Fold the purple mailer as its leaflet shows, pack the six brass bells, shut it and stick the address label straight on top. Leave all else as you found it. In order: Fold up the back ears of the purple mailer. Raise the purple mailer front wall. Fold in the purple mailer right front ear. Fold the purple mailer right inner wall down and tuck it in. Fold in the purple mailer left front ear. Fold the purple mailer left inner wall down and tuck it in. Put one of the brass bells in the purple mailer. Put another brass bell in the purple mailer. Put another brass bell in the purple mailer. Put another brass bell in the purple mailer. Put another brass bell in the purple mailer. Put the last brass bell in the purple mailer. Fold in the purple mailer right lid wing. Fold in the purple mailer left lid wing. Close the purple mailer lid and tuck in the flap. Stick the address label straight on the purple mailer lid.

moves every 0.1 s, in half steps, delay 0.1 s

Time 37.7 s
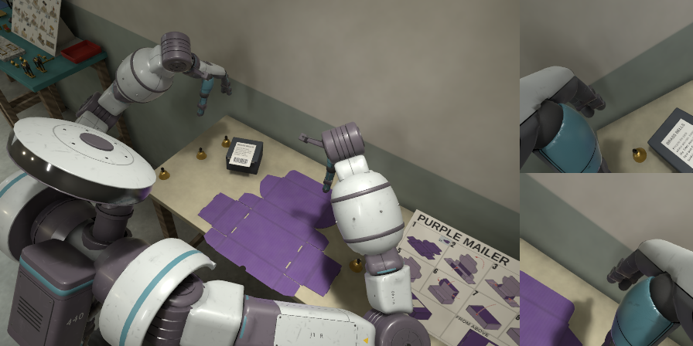C548 R565695427500600501555500583119t521486652i530630654m506630655e579701311 L468682494500600500445500416119t521514652i530370654m506370654e367700494

hold
Li499500500m500502500
Li497500500m500524498
Li494500500m500554482
Li493500499m502566454
Lm503547449
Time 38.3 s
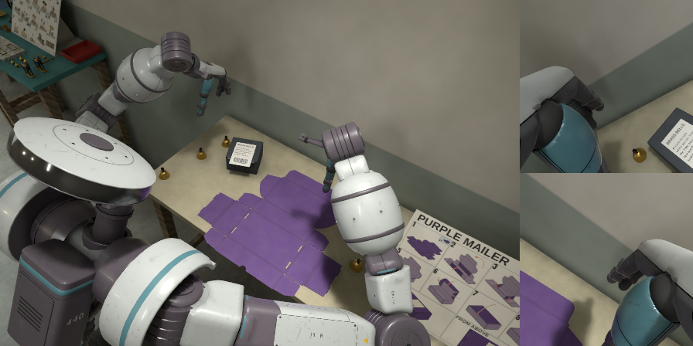C548 R565695427500600501555500583119t521486652i530630654m506630655e579701311 L468682494500600500445500416102t521514652i525371653m506412644e367700494

Lm502520464
hold
Lm500502492
Lm500500494
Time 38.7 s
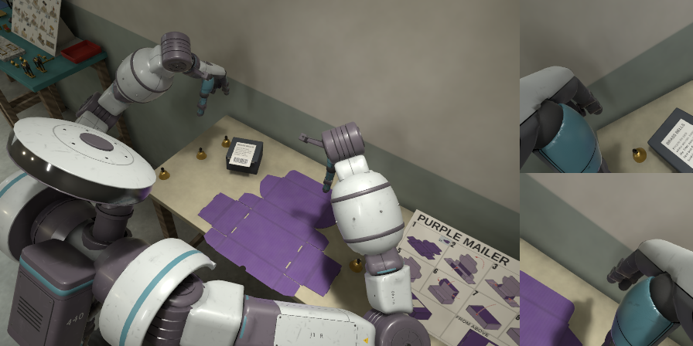C548 R565695427500600501555500583119t521486652i530630654m506630655e579701311 L468682494500600500445500416084t521514652i522374654m508445598e367700494

Ri499500500m500498500
Ri497500500m500476498
Ri494500500m501446482
Ri493500499m502434454
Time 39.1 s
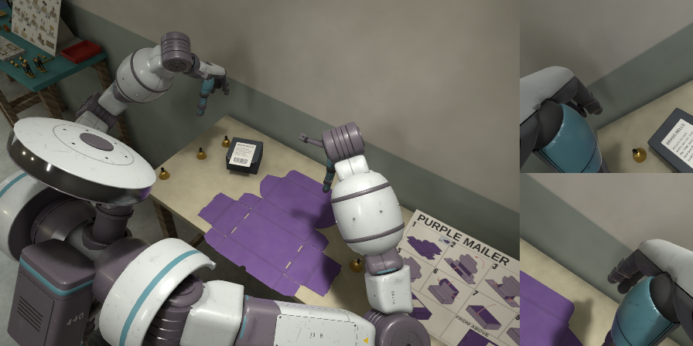C548 R565695427500600501555500583115t521486652i528629654m506614654e579701311 L468682494500600500445500416084t521514652i522374654m508445593e367700494

Rm502453449
Rm502480464
hold
Rm500498492
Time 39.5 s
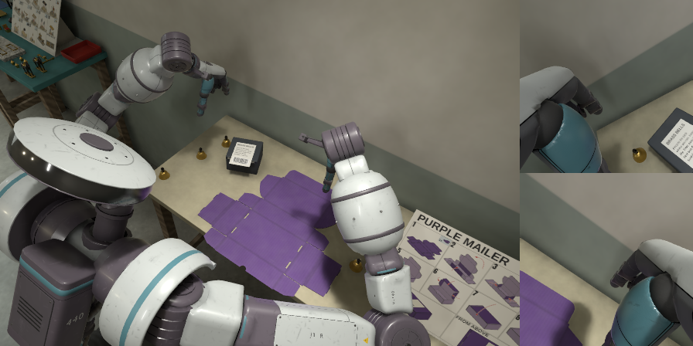C548 R565695427500600501555500583083t521486652i522626654m508555600e579701311 L468682494500600500445500416084t521514652i522374654m508445593e367700494

Rm500499494
R500496500 L500496500
R500488500m500500498e500484496 L500488500e500490498
R500476500e500470494 L500476498e500478496
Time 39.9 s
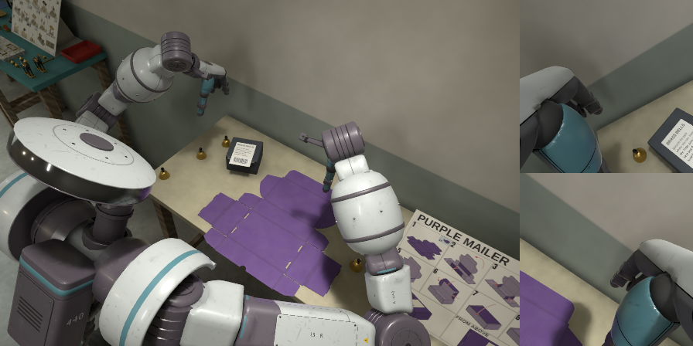C548 R565694427500600501555500583083t521486652i522625654m508554593e579701311 L468682494500600500445500416084t521514652i522374654m508445593e367699494

R500464498e498458492 L498466498e500468496
R498458498e498454494 L498458498e502462496
R498450500e498450496 L500448500e504456496
R500442500502500500500e498446500 L500440500e508450496
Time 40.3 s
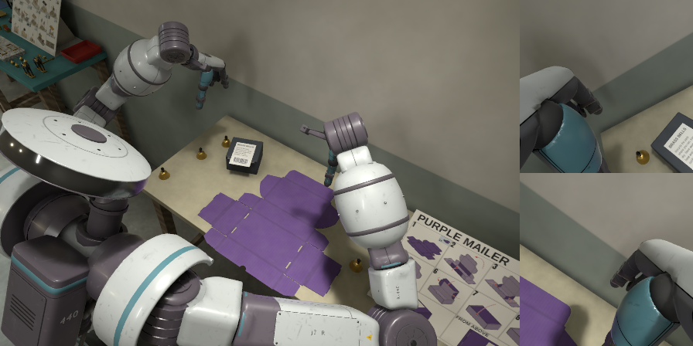C548 R564686427500600501555500583083t521486652i522625654m508554593e579693310 L467674494500600500445500416084t521514652i522374654m508445593e367693494

R500446500e498450498 L500448500502500500500e504454496
R500454500e498454498 L500454500e502460496
R500462500e498458498 L500460500e500464494
R500458500e498456498 L500458500e500460494
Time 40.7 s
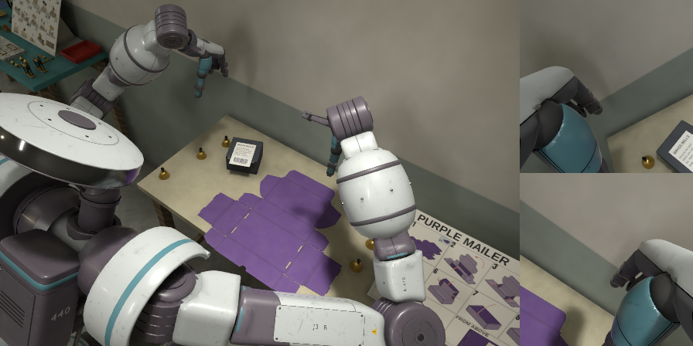C548 R564676427500600501555499583083t521486652i522625654m508554593e578682310 L467663494500600501445501416084t521514652i522374654m508445593e368684493

R500456500e498454498 L500456500e500458494
R500456500e498452496 L500456500e500460494
R500456500e498452496 L500456500e500460494
R500454500e498452498 L500454500e500458494
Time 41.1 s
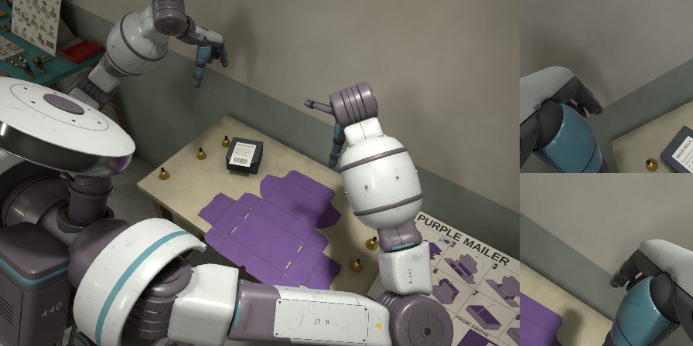C548 R564666427500600501555499583083t521486652i522625654m508554593e578673310 L467654494500600501445501416084t521514652i522374654m508445593e369675491

R500456500e496454496 L500454500e500460494
R500456500e496452494 L500456500e500460492
R500450500e496446494 L500452498e500458492
R500452498e496446494 L500452498e499456490
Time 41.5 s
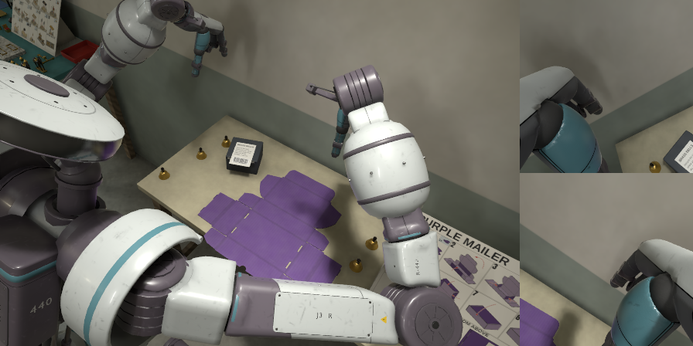C548 R564657427500600501555499583083t521486652i522625654m508554593e577662309 L467644494500600501445500416084t521514652i522374654m508445593e369666490

R500454498e494446492 L500452498e497456490
R500454500e494446492 L500452500e497456488
R500452500502500498500e493444490 L500452500e497456486
R500454500e491444490 L500456500e497458486
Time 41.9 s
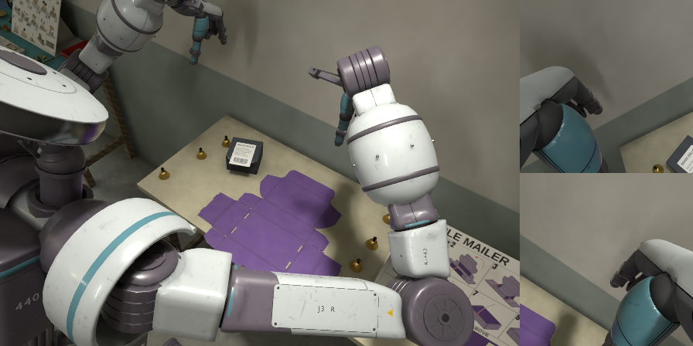C548 R564645427500600502555498583083t521486652i522625654m508554593e576648307 L467632493500600501445501416084t521514652i522374654m508445593e369654487

R500460500500500500500e491446490 L500462500e495462484
R500470500e489450489 L500470502e493468480
R500482502e489458487 L502482502e491478480
R500496502498500500500e493476490 L502498502498500500500e497494486
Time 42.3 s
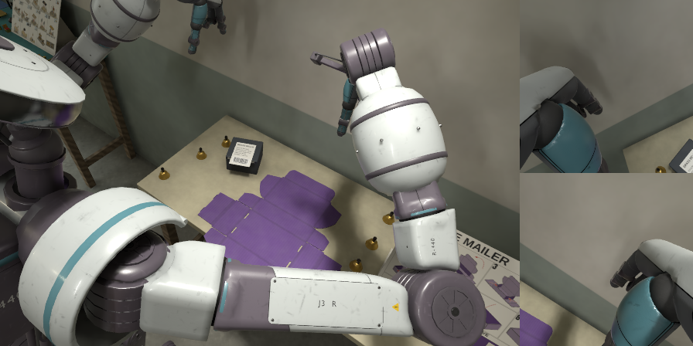C548 R564639427500600501555499583083t521486652i522625654m508554593e574640306 L467626494500600501445500416084t521514652i522374654m508445593e368648484

R502506502 L502508502e504508494
R502506502
hold
hold
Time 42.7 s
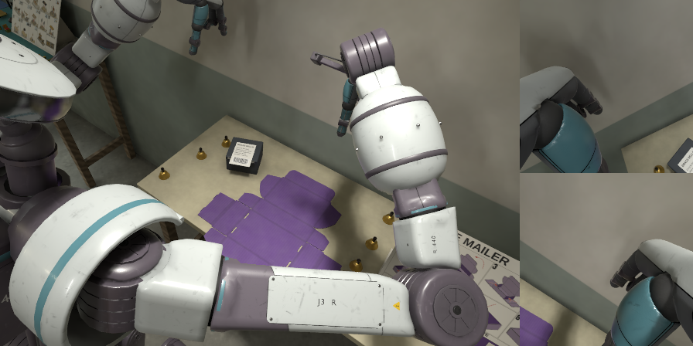C548 R565640427500600500555500583083t521486652i522625654m508554593e573637305 L468627494500600499445499416084t521514652i522374654m508445593e368648483

hold
B498499499
B491494497
B480488494
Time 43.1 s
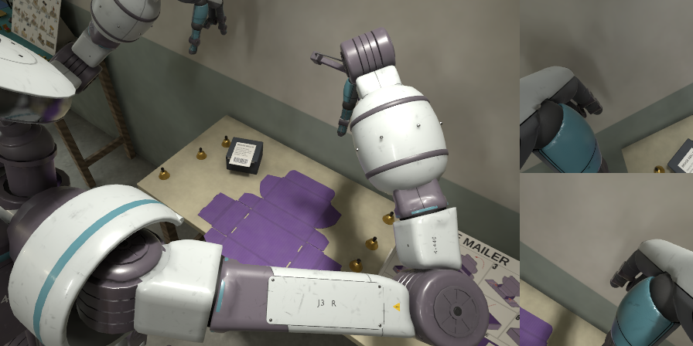C548 R565640427500600500555500583083t521486652i522625654m508554593e573637304 L468627494500600499445500416084t521514652i522374654m508445593e368648482

B468481490
B458475487
B450471484
B446468483
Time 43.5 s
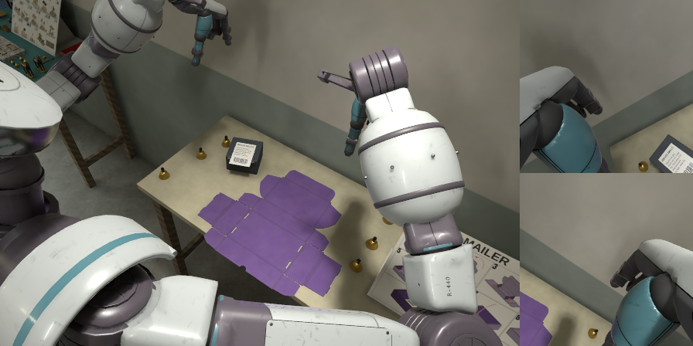C548 R567640406500600500558500582083t521486652i522625654m508554593e572637286 L472627475500600499443499418084t521514652i522374654m508445593e372648470

B444467482
B444468482
B447470483
B453472485
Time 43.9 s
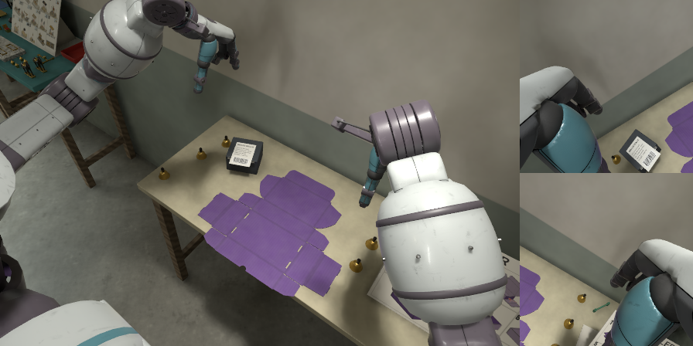C548 R569640365500600500562499578083t521486652i522625654m508554593e567637242 L479627440500600500438500422084t521514652i522374654m508445593e379648438

B460476487
B469482490
B481489494
B492495498
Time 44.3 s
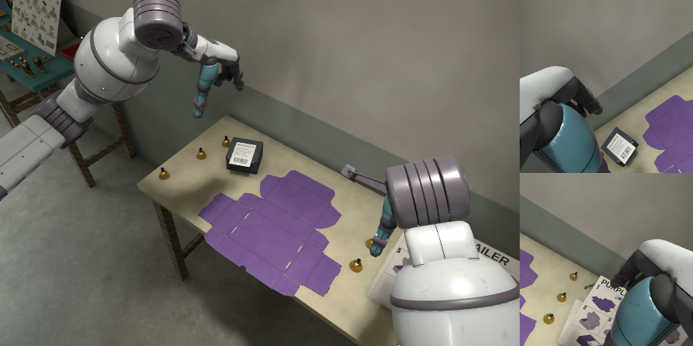C548 R569639344500600501565499576083t521486652i522625654m508554593e564637224 L481626421500600500436500423084t521514652i522374654m508445593e381648425

hold
hold
hold
hold
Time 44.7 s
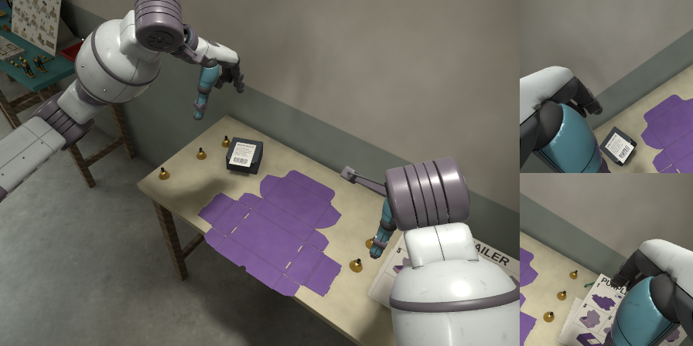C548 R569640345500600500565500576083t521486652i522625654m508554593e563637221 L481627423500600499436499423084t521514652i522374654m508445593e381648423

hold
hold
R500500502500500502500
hold
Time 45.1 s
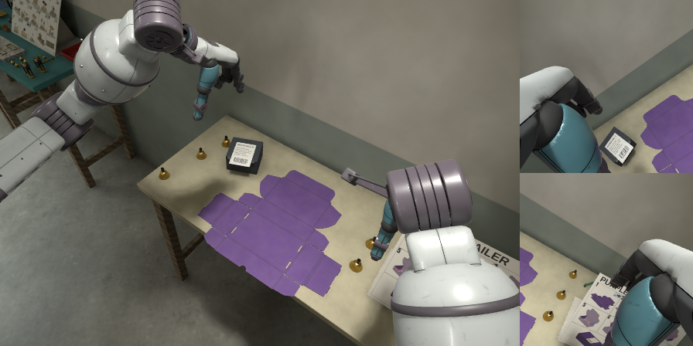C548 R569639343500600501565500576083t521486652i522625654m508554593e563637221 L481627421500600500436500423084t521514652i522374654m508445593e381648423

hold
hold
R500500498
R498504498500500502500
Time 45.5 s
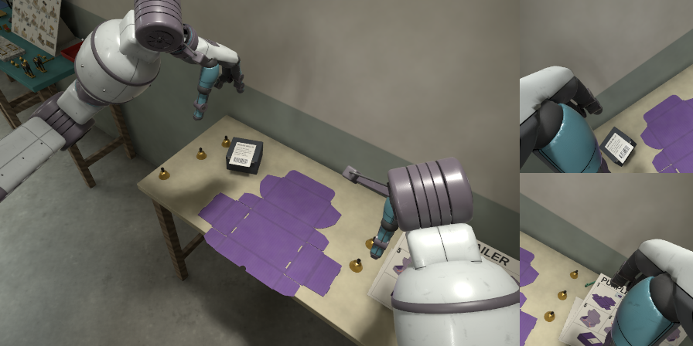C548 R569639344500600501565500576083t521486652i522625654m508554593e563637221 L481627422500600500436500423084t521514652i522374654m508445593e381648423

R494510500498498504500
R490516503498498506500
R484524505496498508500
R480530503497496512500
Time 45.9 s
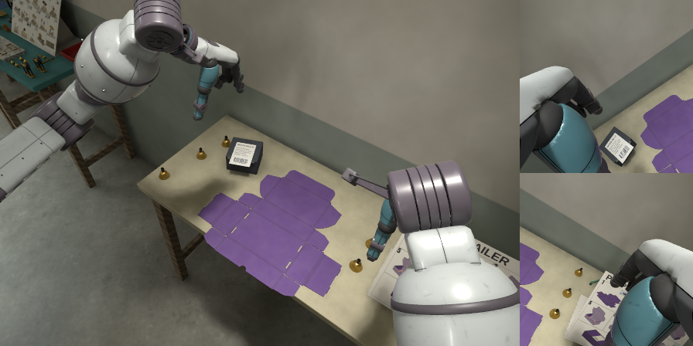C548 R567643344495600499564504577083t521486652i522625654m508554593e563638221 L481627422500600500436500423084t521514652i522374654m508445593e381648423

R474538503495496516500 L500500500
R470544502495496518500
R464548502495494520500
R460552502493494524500
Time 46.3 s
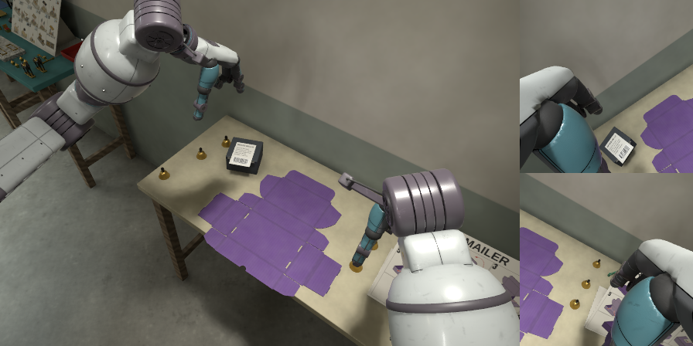C548 R561650344485599496561513578083t521486652i522625654m508554593e563641222 L481627422500600500436500423084t521514652i522374654m508445593e381648423

R454558500491494528500
R448560499492494530500
R442562497492494532500
R436562493490494537500
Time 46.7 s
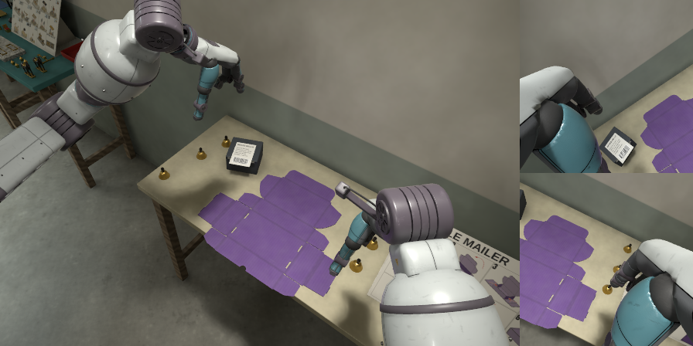C548 R550662344466593489553529580083t521486652i522625654m508554593e562646222 L481627422500600500436500423084t521514652i522374654m508445593e381648423

R431560492490494539500
R427558492490494543500
R422556494490496547500
R416550494489500551500e488540499
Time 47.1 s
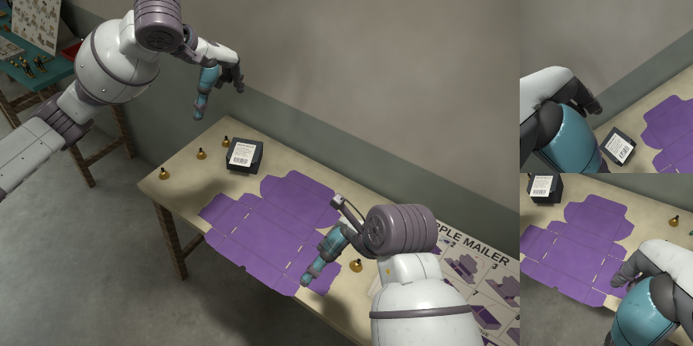C548 R534674342441579481538547579083t521486652i522625654m508554593e560653222 L481627422500600500436500423084t521514652i522374654m508445593e381648423

R410540499491504555500e486540495
R408526507493508558500e484542493
R409508521495516564500e482544493
R416488537498526568500e481544491
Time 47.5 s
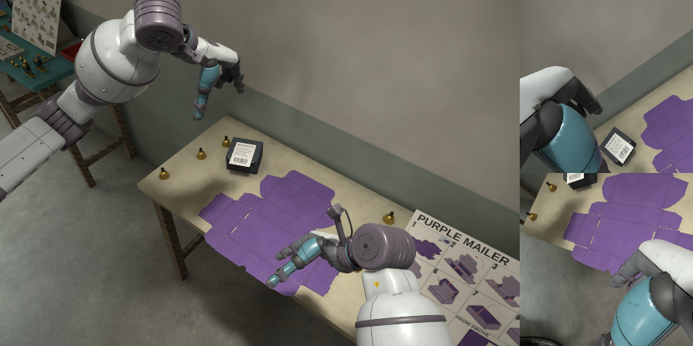C548 R514680343415549480519563575083t521486652i522625654m508554593e557662221 L481627422500600500436500423084t521514652i522374654m508445593e381648423

R433468552498536568500e483540489
R453452563498542566500e485532489
R474442567497544562500e485526491
R492438567495544560500e487522491
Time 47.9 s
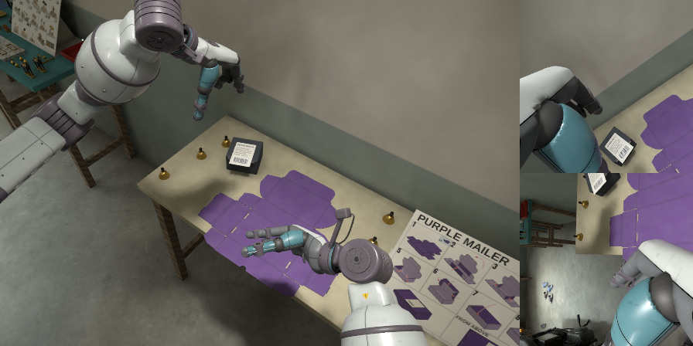C548 R500669357400499507504571571083t521486652i522625654m508554593e553671220 L481627422500600500436500423084t521514652i522374654m508445593e381648423

R507438566493546562500e487520489
R521442565489546565500e487520489
R535446560488546567500e487520489
R549454555488546571500e487522489
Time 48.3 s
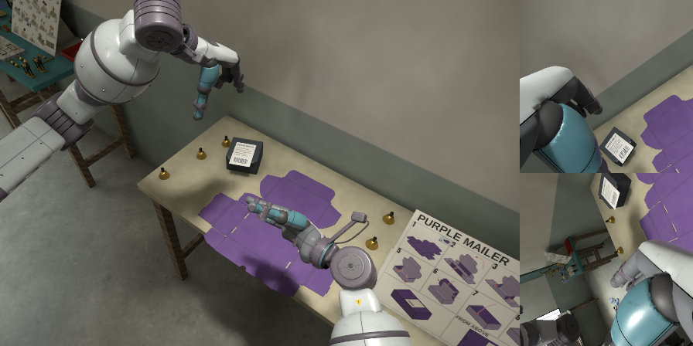C548 R503657370413463534494574567083t521486652i522625654m508554593e551674219 L481627422500600500436500423084t521514652i522374654m508445593e381648423

R561466551486544573500e487522489
R573476546484544575500
R580490538482544577500
R588506529480542577500
